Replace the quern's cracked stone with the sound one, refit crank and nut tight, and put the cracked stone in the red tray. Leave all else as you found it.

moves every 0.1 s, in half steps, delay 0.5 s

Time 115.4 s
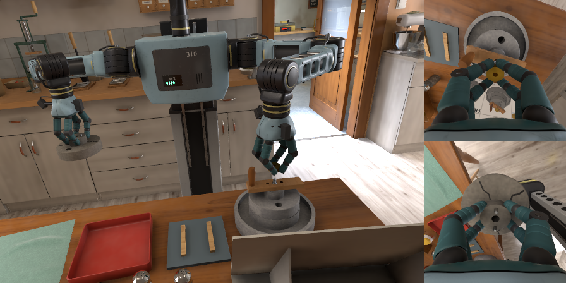C526 R389583441500600500518500598026t518479630i519522631m481525631r481476631e345539503 L533591393500600500594500534001t519508630i519491630m481489630r481510631e582536454

Ri503460477m503459476r503543472
Ri503460477m503459476r503543472
Ri503460477m503459476r503543472
Ri503460477m503459476r503543472
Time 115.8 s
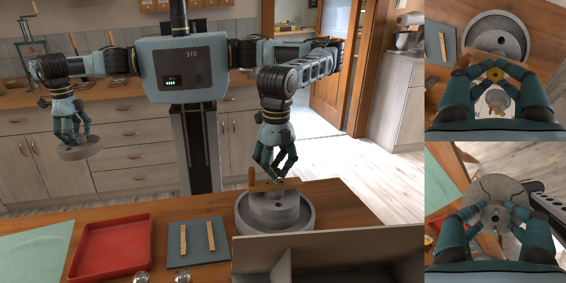C526 R389583441500600500518500598026t518479630i519522631m481525631r481476631e345539503 L533593393500600500594500534001t519508630i519491630m481489630r481510631e582537454

Ri503460477m503459476r503543472
Ri503460477m503459476r503543472
Ri503460477m503459476r503543472
Ri503460477m503459476r503543472 L503506502
Ri503460477m503459476r503543472 L503512502
Ri503460477m503459476r503543472 L502514504
Ri503460477m503459476r503543472 L501510506
Ri503460477m503459476r503543472 L501506503
Ri503460477m503459476r503543472 L502504501
Ri503460477m503459476r503543472 L503502499
Ri503460477m503459476r503543472 L506502499
Ri503460477m503459476r503543472 L506502501
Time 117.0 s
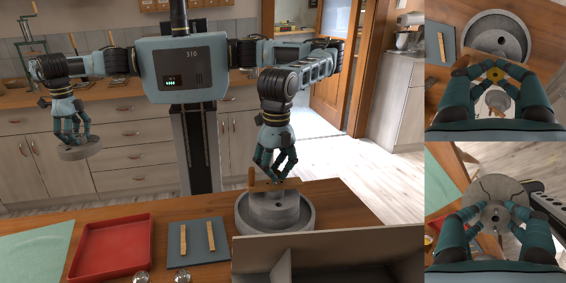C526 R389583441500600500518500598026t518479630i519522631m481525631r481476631e345539503 L534595393500600500594500534001t519508630i519491630m481489630r481510631e582538454

Ri503460477m503459476r503543472 L505502503
Ri503460477m503459476r503543472 L503502507
Ri503460477m503459476r503543472 L500502504
Ri503460477m503459476r503543472 L500504504
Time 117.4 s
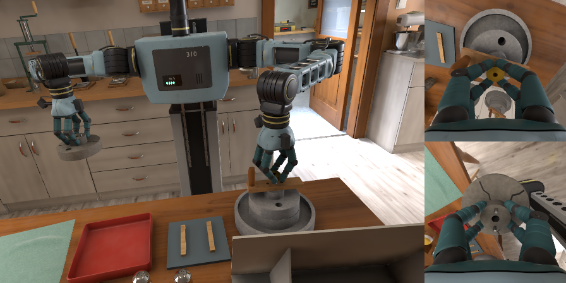C526 R389583441500600500518500598026t518479630i519522631m481525631r481476631e345539503 L533596393500600500594500534001t519508630i519491630m481489630r481510631e582538454

Ri503460477m503459476r503543472 L502504501
Ri503460477m503459476r503543472 L502504501
Ri503460477m503459476r503543472
Ri503460477m503459476r503543472
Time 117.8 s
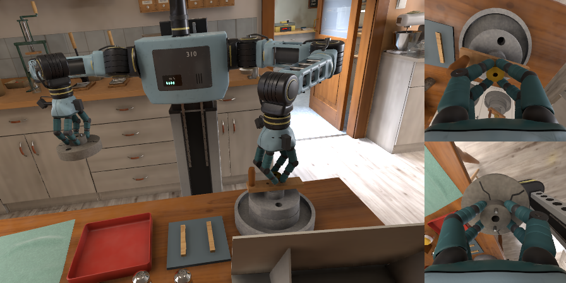C526 R389583441500600500518500598026t518479630i519522631m481525631r481476631e345539503 L534597393500600500594500534001t520508630i519491630m481489630r481511631e582538454

Ri503460477m503459476r503543472
Ri503460477m503459476r503543472
Ri503460477m503459476r503543472
Ri503460477m503459476r503543472 L502502501500524500500
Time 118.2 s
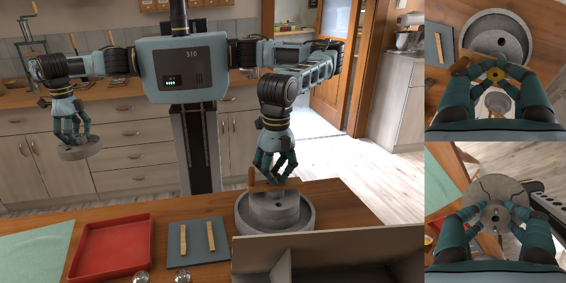C526 R389583441500600500518500598026t518479630i519522631m481525631r481476631e345539503 L534597393500600499594500534001t520508630i519491630m481489630r481511631e582538454

Ri503460477m503459476r503543472 L502502501500570500500
Ri503460477m503459476r503543472 L502502501500612500500
Ri503460477m503459476r503543472 L502502501500636500500
Ri503460477m503459476r503543472 L502502501500644500500
Ri503460477m503459476r503543472 L501502503500646500500e498496496
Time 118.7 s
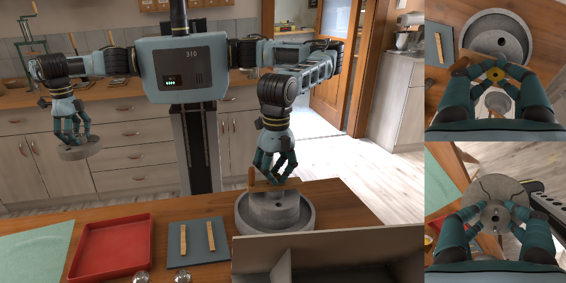C526 R389583441500600500518500598026t518479630i519522631m481525631r481476631e345539503 L534597393500600499594500534001t520508630i519491630m481489630r481511631e582538454

Ri503460477m503459476r503543472 L501502503500648500500
Ri503460477m503459476r503543472 L501502503500648500500
Ri503460477m503459476r503543472 L501500503500648500500
Ri503460477m503459476r503543472 L501502503498646499500
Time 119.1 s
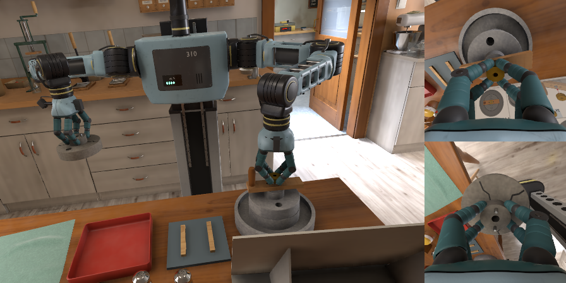C526 R389583441500600500518500598026t518479630i519522631m481525631r481476631e345539503 L534598393500600500596500473001t520508630i519491630m481490630r481511631e582539454

Ri503460477m503459476r503543472 L501502503498646499500
Ri503460477m503459476r503543472 L501502503498646499500e498496496
Ri503460477m503459476r503543472 L501502503500648500500
Ri503460477m503459476r503543472 L501502503500648500500
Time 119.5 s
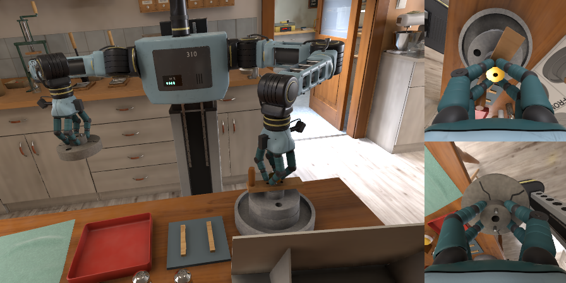C526 R389583441500600500518500598026t518479630i519522631m481525631r481476631e345539503 L534598393500600500532500405001t520508630i519491630m481490630r481511631e582538454

Ri503460477m503459476r503543472 L501502503500648500500
Ri503460477m503459476r503543472 L500502504500646500500
Ri503460477m503459476r503543472 L501502506500646500500
Ri503460477m503459476r502543472 L502502504500646500500
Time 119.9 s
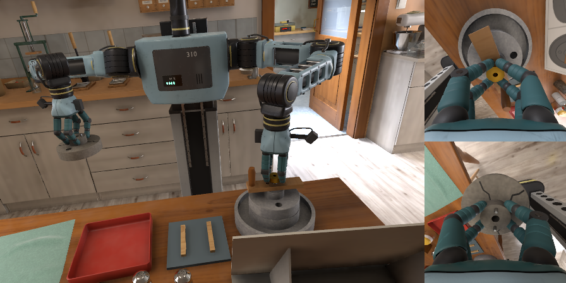C526 R389583441500600500518500598026t518479630i519522631m481525631r481476631e345539503 L534598393500600500449500414001t520508630i519491630m481490630r481511631e582538454

Ri503460477m503459476r502543472 L502502504500646500500e502496501
Ri503460477m503459476r502543472 L502502504500648500500
Ri503460477m503459476r502543472 L502502504500648500500
Ri503460477m503459476r502543472 L502502504500648500500
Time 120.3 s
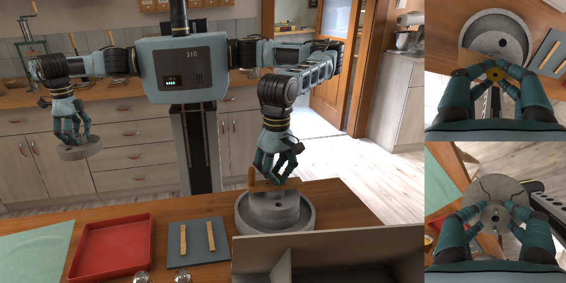C526 R389583441500600500518500598026t518479630i519522631m481525631r481476631e345539503 L534598393500600500404500472001t520508630i519491630m481490630r481510631e582538454

Ri503460477m503459476r502543472 L502502504499646502500
Rt499523491i503460477m503459477r502543473 L502502504499646502500
Ri503460477m503459477r502543473 L502502504500646500500
Ri503460477m503459476r502543472 L503502502500646500500e498496496
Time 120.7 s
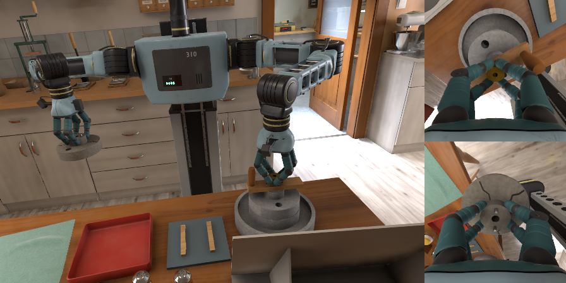C526 R389583441500600500518500598026t518479630i519522631m481525631r481476631e345539503 L534598393500600500416500554001t520508630i519491630m481490630r481511631e582538453

Ri503460477m503459476r502543472 L503502502500622500500
Ri503460477m503459476r502543472 L503502502500576500500
Ri503460477m503459476r502543472
Ri503460477m503459476r502543472
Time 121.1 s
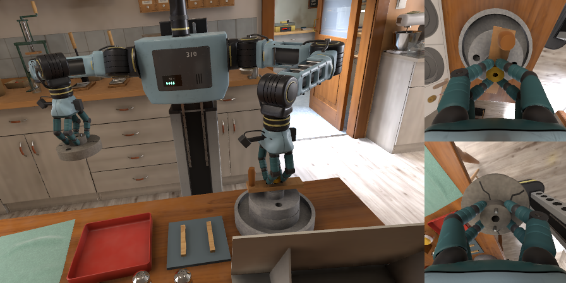C526 R389583441500600500518500598026t518479630i519522631m481525631r481476631e345539503 L534598393500600500486500599001t520508630i519491630m481490630r481511631e582539454

Ri503460477m503459476r502543472
Ri503460477m503459476r502543472
Ri503460477m503459476r502543472
Ri503460477m503459476r502543472 L503500502t499499499i500506497m500505497r500493496
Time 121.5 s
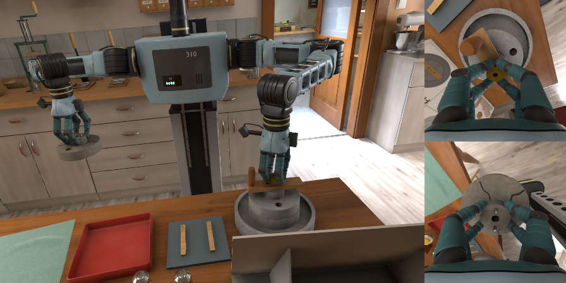C526 R389583441500600500518500598026t518479631i519522631m481525631r481476631e345539503 L534598393500600500548500588001t520508630i519491630m481490630r481511631e582538454

Ri503460477m503459476r502543472 L503498502t499506501i500497500m500497500r500501499
Rt499523490i503460477m503459476r502543472 L502494504t499510501i500491501m500492501r500508500
Ri503460477m503459476r502543472 L502490504500494500500t499510501i500490501m500492501r500508500
Ri503460477m503459476r502543472 L502486504500454500500t499509501i500491501m500492501r500508501
Ri503460477m503459476r502543472 L502486504500410500500t500503500i500496500m500496500r500503500
Ri503460477m503459476r502543472 L501488503499376502500i500499500m500499500
Ri503460477m503459477r502543473 L501492503499364502500t500499500i500501500
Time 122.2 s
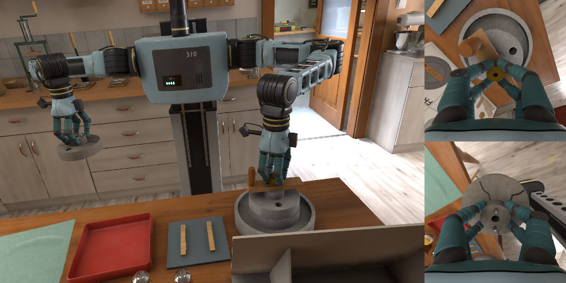C526 R389583441500600500518500598026t518479631i519522631m481525631r481476631e345539503 L534598393500600500549500587006t519511630i519489630m481488630r481512631e582538454

Ri503460477m503459477r502543473 L502496504499360502500e499498497
Ri503460477m503459476r502543472 L503498502500360500500
Ri503460477m503459476r502543472 L503498502500358500500
Ri503460477m503459477r502543473 L502500504500358500500
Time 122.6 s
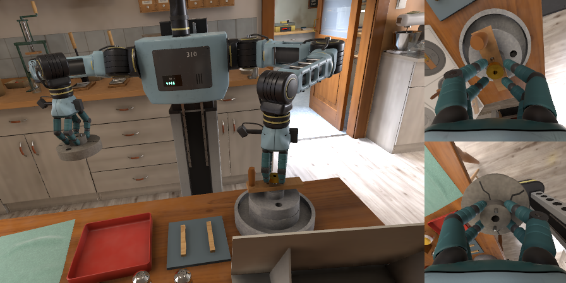C526 R389583441500600500518500598026t519479630i519522631m481525631r481476631e345540503 L534596393500600500519500598024t518520631i519480631m481480631r481520631e582538454

Ri503460477m503459477r502543473 L502498504499358502500e501498498
Ri503460477m503459477r502543473 L502498504499360502500
Ri503460476m503459476r502543472 L503498502499360502500
Ri503460476m503459476r502543472 L502500504500360500500
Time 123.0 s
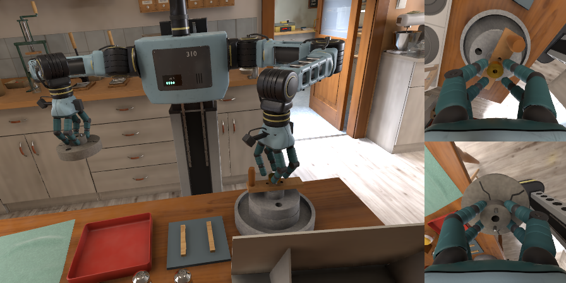C526 R389583441500600500518500598026t519479630i519522631m481525631r481476631e345539503 L534595393500600500441500581023t518520631i519481631m481481631r481519631e582537454

Ri503460477m503459477r502543473 L501500503500360500500
Ri503460477m503459477r502543473 L501498503500360500500e498496496
Ri503460477m503459477r502543473 L502498501500358500500
Ri503460476m503459476r502543472 L503498502500358500500
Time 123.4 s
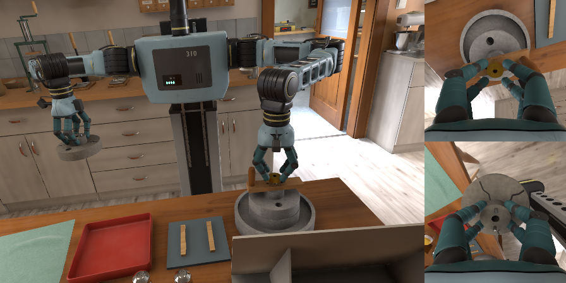C526 R389583441500600500518500598026t519479630i519522631m481525631r481476631e345539503 L534595393500600500401500511022t518519631i519481631m481481631r481519631e582537454

Ri503460476m503459476r502543472 L502500504500358500500
Ri503460477m503459477r502543473 L502500504500360500500
Ri503460477m503459477r502543473e499498494 L502500504500360500500e498496499
Ri503460477m503459477r502543473 L502498501499360502500
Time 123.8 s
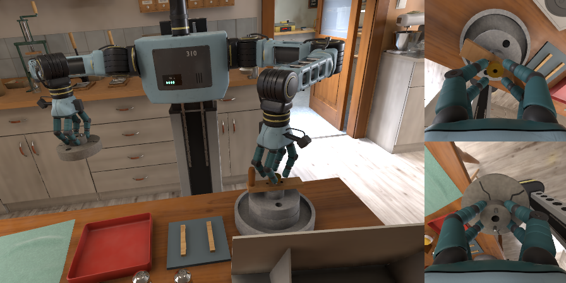C526 R389583441500600500518500598026t519479630i519522631m481525631r481476631e345539503 L534595393500600500433500426022t518519631i519481631m481481631r481519631e582537454

Ri503460476m503459476r502543472 L502498501499360502500
Ri503460476m503459476r502543472 L501500503500360500500
Ri503460477m503459477r502543473 L502502504502358501500
Ri503460477m503459477r502543473 L502506504502358501500
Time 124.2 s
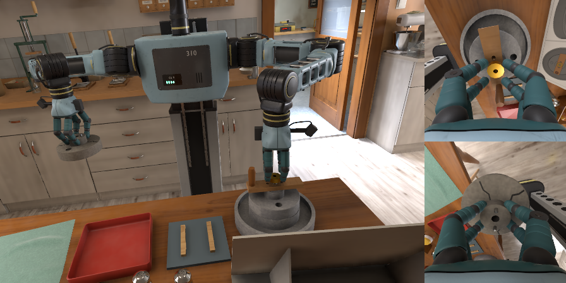C526 R389583441500600500518500598026t519479630i519522631m481525631r481476631e345539503 L534595394500600500499500400022t518519631i519481631m481481631r481519631e582537454

Ri503460477m503459477r502543473 L503510502499358502500e499500497
Ri503460476m503459476r502543472 L503514502500368500500e499500497
Ri503460476m503459476r502543472 L503510502500406500500
Ri503460477m503459477r502543473 L501506503500450500500
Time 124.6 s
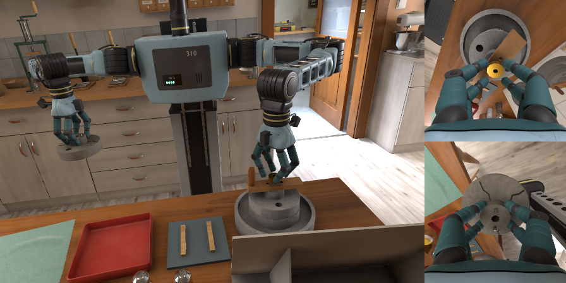C526 R389583441500600500518500598026t519479630i519522631m481525631r481476631e345539503 L534595393500600500580500440022t518519631i519481631m481481631r481519631e582537454

Ri503460477m503459477r502543473
Ri503460477m503459477r502543473
Ri503460476m503459476r502543472
Ri503460476m503459476r502543472
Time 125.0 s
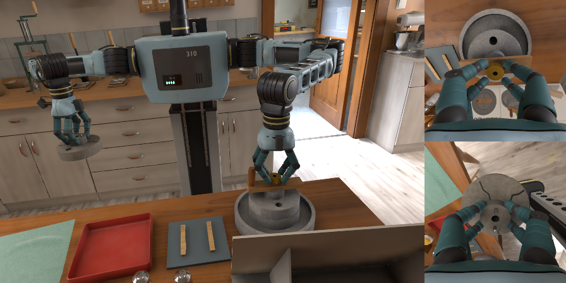C526 R389583441500600500518500598026t519479630i519522631m481525631r481476631e345539503 L534597393500600500599500512022t518519631i519481631m481481631r481519631e582537454

Ri503460477m503459477r502543473 Lt500495500i500505500m500504500r500496500
Ri503460477m503459477r502543473 L503498502
Ri503460477m503459477r502543473 Lt500495500i500505500m500504500r500496500
Ri503460476m503459476r502543472 Lt500495500i500505500m500504500r500496500
Ri503460476m503459476r502543472 Lt500495500i500505500m500504500r500496500
Ri503460477m503459477r502543473 Lt500497500i500503500m500504500r500496500
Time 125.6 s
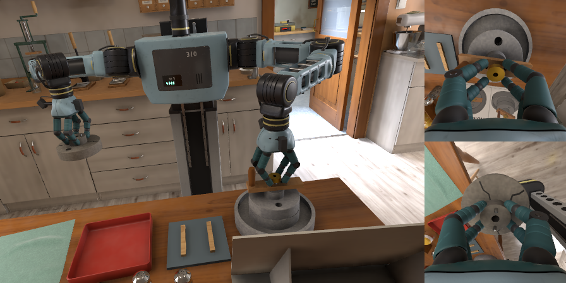C526 R389583441500600500518500598026t519479630i519522631m481525631r481476631e345539503 L534598393500600500598500520022t518519631i519481631m481481631r481519631e581538453

Ri503460477m503459477r502543473 Lt500501500i500500499m500505500r500501500
Ri503460477m503459477r502543473 Lt500497498i500506497m500504498r500496498
Ri503460476m503459476r502543472 Lt500493497i500511495m500508496r500491496
Ri503460476m503459476r502543472 Li500510496r500490496
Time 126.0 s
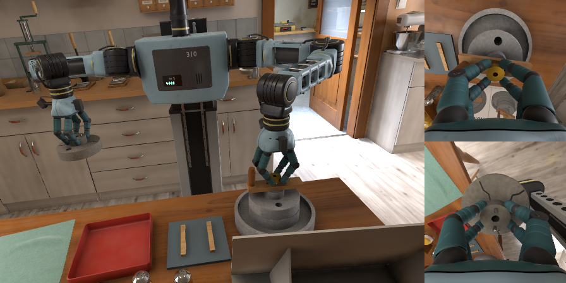C526 R389583441500600500518500598026t519479630i519522631m481525631r481476631e345539503 L534597393500600500598500519011t518514631i519486631m481485631r481515631e582538453

Ri503460477m503459477r502543473 L502498504499524502500i500508497
Ri503460477m503459477r502543473 L502498504499570502500
Ri503460477m503459477r502543473 L502498504500610500500i500509497m500507497
Ri503460476m503459476r502543472 L501498503500632500500
Ri503460476m503459476r502543472 L501498503500640500500t500494498i500510496m500508497r500491497
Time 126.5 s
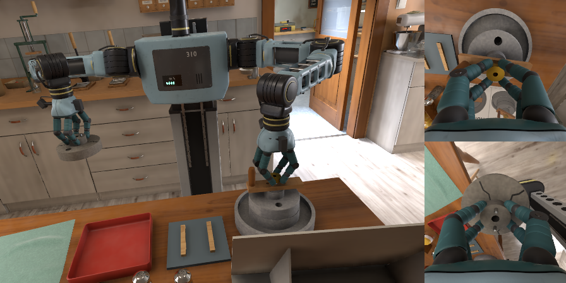C526 R389583441500600500518500598026t519479630i519522631m481525631r481476631e345539503 L534598393500600500598500519006t518512631i519489630m481488631r481513630e582538453

Ri503460477m503459477r502543473 L501498503500642500500i500511495m500509496r500490496e501496498
Ri503460477m503459477r502543473 L502498504498642499500t500493497m500510496r500489496
Ri503460477m503459477r502543473 L502498504498640499500m500509496
Ri503460476m503459476r502543472 L502498504500640500500r500490496
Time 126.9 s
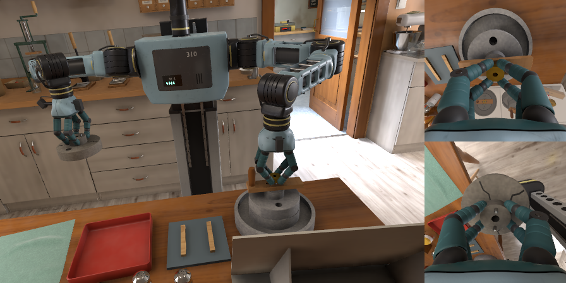C526 R389583441500600500518500598026t519479630i519522631m481525631r481476631e345539503 L534598393500600500598500478004t519510630i519490630m481489630r481512630e582538454

Ri503460476m503459476r502543472 L502498504500642500500i500512495m500510496
Ri503460477m503459477r502543473 L502498504500642500500
Ri503460477m503459477r502543473 L501498503499642502500e499498497
Ri503460477m503459477r502543473 L502498501499642502500
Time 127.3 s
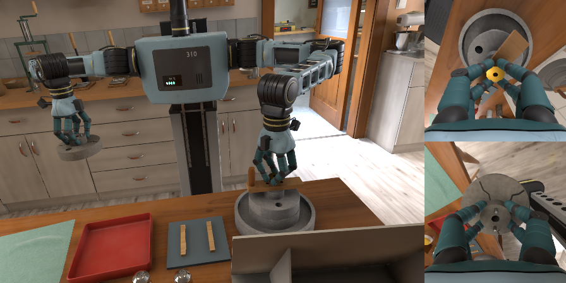C526 R389583441500600500518500598026t519479630i519522631m481525631r481476631e345539503 L534598393500600500558500418003t519509630i519491630m481490630r481511630e582538454

Ri503460476m503459476r502543472 L501498503499642502500
Ri503460476m503459476r502543472 L501498503498640499500
Ri503460477m503459477r502543473 L501498503498640499500
Ri503460477m503459477r502543473 L501498503500642500500e501496498
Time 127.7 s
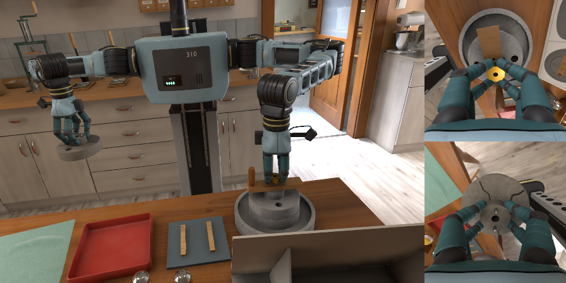C526 R389583441500600500518500598026t519479630i519522631m481525631r481476631e345539503 L534598394500600500479500402002t519509630i519491630m481491630r481511630e582538454

Ri503460477m503459477r502543473 L501498503500642500500
Ri503460476m503459476r502543472 L501498503500642500500
Ri503460476m503459476r502543472 L502498504500642500500
Ri503460477m503459477r502543473 L502498504500642500500
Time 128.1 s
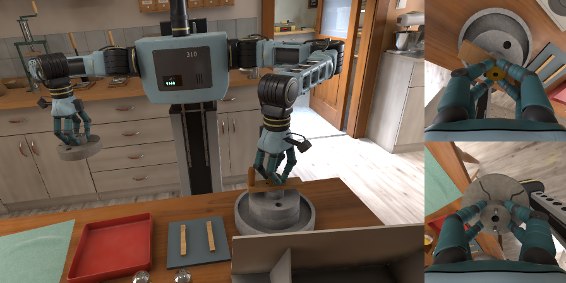C526 R389583441500600500518500598026t519479630i519522631m481525631r481476631e345539503 L534598393500600500409500460002t520509630i519491630m481491630r481511630e582538454

Ri503460477m503459477r502543473 L502498504500640500500
Ri503460477m503459477r502543473 L501498503500640500500e501496498
Ri503460476m503459476r502543472 L501498503500642500500
Ri503460476m503459476r502543472 L502498504500642500500
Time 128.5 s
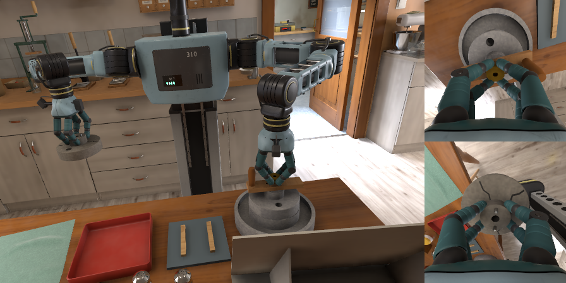C526 R389583441500600500518500598026t519479630i519522631m481525631r481476631e345539503 L534598393500600500409500541002t520509630i519490630m481491630r481511630e582538454

Ri503460477m503459477r502543473 L502498504500642500500
Ri503460477m503459477r502543473 L502498504500616500500
Ri503460477m503459477r502543473 L502498504500572500500
Ri503460476m503459476r502543472
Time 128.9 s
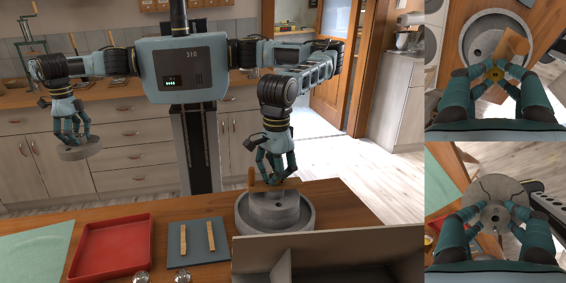C526 R389583441500600500518500598026t519479630i519522631m481525631r481476631e345539503 L534598393500600500469500595002t520509630i519491630m481491630r481511630e582538454

Ri503460476m503459476r502543472 Lt499495498i500510496m500507497r500492497
Ri503460477m503459477r502543473 Lt499494498i500511495m500508496r500490496
Ri503460477m503459477r502543473 Li500512495m500509496
Ri503460477m503459477r502543473 Lt499495498i500510496m500507497r500492497
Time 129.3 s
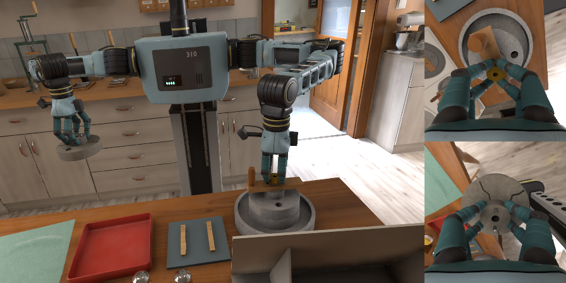C526 R389583441500600500518500598026t519479630i519522631m481525631r481476631e345539503 L534598393500600500538500592002t520509630i519491630m481491630r481511630e582538454

Ri503460476m503459476r502543472 L502496504t499499499i500505497m500504498r500496498
Ri503460476m503459476r502543472 L502494504t499505500i500497499m500496500r500503500
Ri503460477m503459477r502543473 L502492504t499509501i500492500m500492501r500508501
Ri503460477m503459477r502543473 L502488504500492500500t500509501i500491501m500491501r500508501
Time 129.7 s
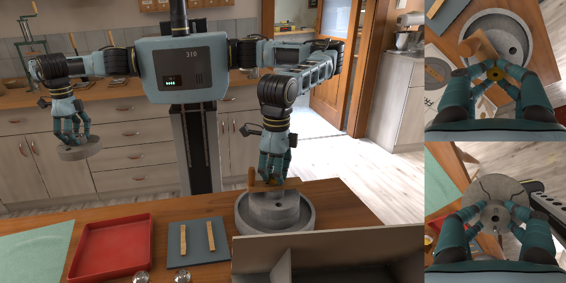C526 R389583441500600500518500598026t519479630i519522631m481525631r481476631e345539503 L534598393500600500550500586003t519509630i519490631m481490630r481511630e582538454

Ri503460477m503459477r502543473 L502488504500454500500t500507501i500492501m500492501r500508501
Ri503460476m503459476r502543472 L501490503500410500500t500503500i500496500m500496500r500503500
Ri503460476m503459476r502543472 L501492503500376500500i500499500m500499500r500501500e499494497
Ri503460477m503459477r502543473 L502494501500364500500t500499500m500501500e498494499
Ri503460477m503459477r502543473 L503496502499360502500
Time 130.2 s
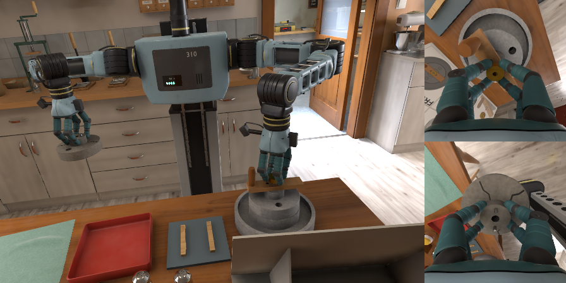C526 R389583441500600500518500598026t519479630i519522631m481525631r481476631e345539503 L534597393500600500550500587014t518515631i519485630m481485631r481515630e582538454

Ri503460477m503459477r502543473 L502498504499358502500
Ri503460476m503459476r502543472 L502498504499358502500
Ri503460476m503459476r502543472e499498494 L502498504500358500500e498496499
Ri503460477m503459477r502543473 L503500502500360500500
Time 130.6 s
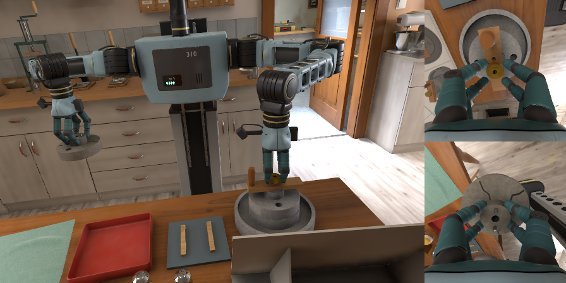C526 R389583441500600500518500598026t519479630i519522631m481525631r481476631e345539503 L534595393500600500490500600023t519520631i519480631m481480631r481520631e582537454

Ri503460477m503459477r502543473 L502498501500360500500
Ri503460477m503459477r502543473 L501498503500358500500
Ri503460476m503459476r502543472 L501498503500358500500
Ri503460476m503459476r502543472 L502500504500358500500
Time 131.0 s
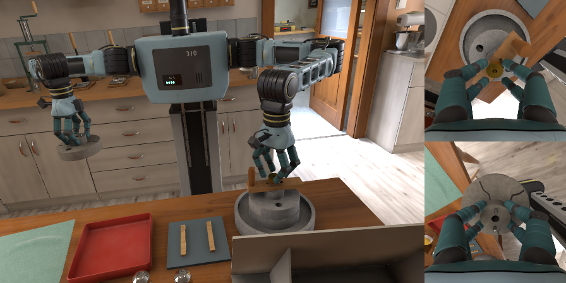C526 R389583441500600500518500598026t519479630i519522631m481525631r481476631e345539503 L534595394500600500419500559022t519519631i519480631m481481631r481520631e582537454

Ri503460477m503459477r502543473e499498494 L502500504499360502500e500496500
Ri503460477m503459477r502543473 L502500504500360500500
Ri503460477m503459477r502543473 L502498504500358500500
Ri503460476m503459476r502543472 L502498501500358500500
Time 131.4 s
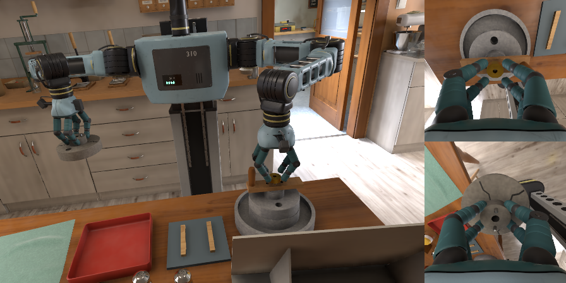C526 R389583441500600500518500598026t519479630i519522631m481525631r481476631e345539503 L534595393500600500400500490022t519519631i519480631m481481631r481520631e582537454

Ri503460476m503459476r502543472 L502498501500358500500
Ri503460477m503459477r502543473 L503500502500360500500
Ri503460477m503459477r502543473e499498494 L502500504500360500500e498496499
Ri503460477m503459477r502543473 L502500504500358500500
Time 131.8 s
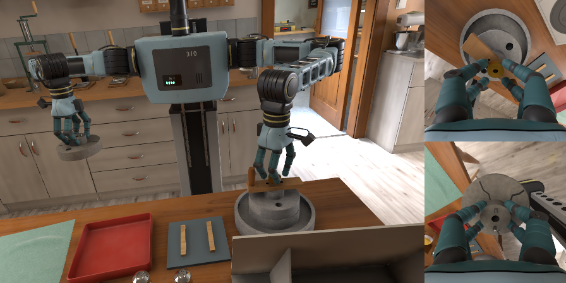C526 R389583441500600500518500598026t519479630i519522631m481525631r481476631e345539503 L534595394500600500449500414022t519519631i519480631m481481631r481520631e582537454

Ri503460476m503459477r502543472 L501498503500358500500
Ri503460476m503459477r502543472 L501500503499358502500
Ri503460477m503459477r502543473 L503504502499360502500
Ri503460477m503459477r502543473 L503512502499360502500
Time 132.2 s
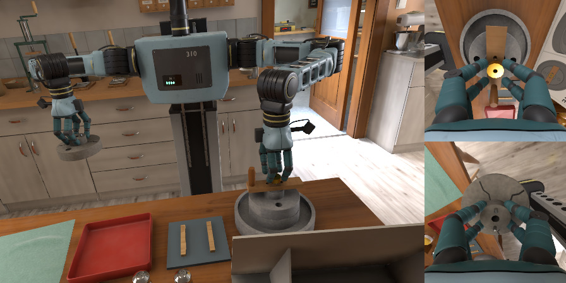C526 R389583441500600500518500598026t519479630i519522631m481525631r481476631e345539503 L534595393500600500520500402022t519519631i519480631m481481631r481520631e582537454

Ri503460476m503459477r502543472 L503514502500366500500e498502496
Ri503460476m503459477r502543472 L502512504500404500500e499500494
Ri503460476m503459477r502543472 Le497498498
Ri503460476m503459477r502543472 L502502504
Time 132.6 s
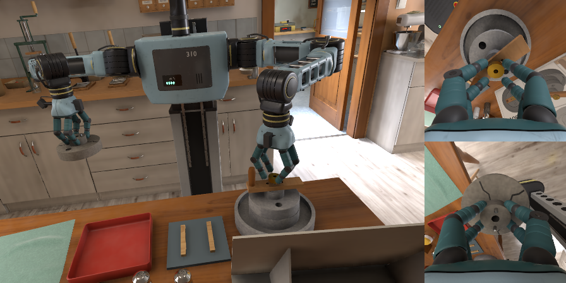C526 R389583441500600500518500598026t519479630i519522631m481525631r481476631e345539503 L534595394500600500586500449022t519519631i519480631m481481631r481520631e582537454

Ri503460476m503459477r502543472
Ri503460476m503459477r502543472
Ri503460476m503459477r502543472
Ri503460476m503459477r502543472 Lt500495500i500505500m500505500r500495500
